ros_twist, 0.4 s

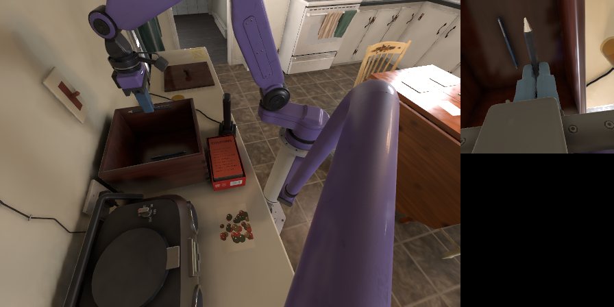R 459 242 187, 0 -1 -100, 68 -74 0, 7. Camera 18 477 518, 30 -51 -80, -86 -51 0

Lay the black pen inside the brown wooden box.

twist: {linear: {x: 0.001, y: 0.042, z: -0.228}, angular: {x: 0.02, y: 0.00, z: 0.11}}
gripper: {position: 0.000}
